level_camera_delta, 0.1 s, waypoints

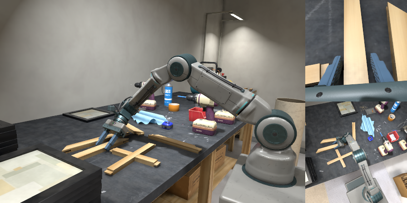R -206 383 890, -47 65 -60, -79 -2 61, 50. Base. Camera 402, 1 20 98, 100 -3 0

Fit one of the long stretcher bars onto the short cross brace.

R500499500500499500451 B501500500
